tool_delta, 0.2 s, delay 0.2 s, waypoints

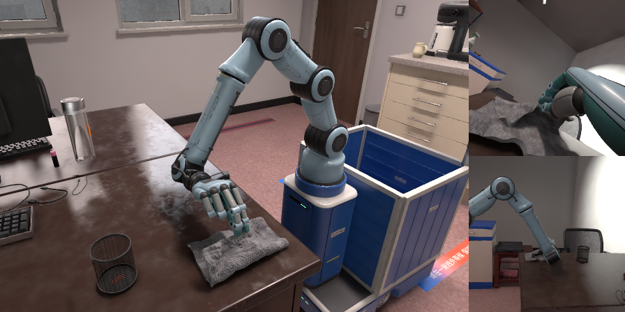R 12 489 588, 41 58 -70, 30 -81 -50, 0, tips 18 50 149, 28 62 149, 7 60 150, -12 51 67, -26 50 61. Camera 558, 0 45 89, 100 0 0

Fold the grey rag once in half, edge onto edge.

R501481484505501500500t502520493i498494498m499491496r500500500l501499500
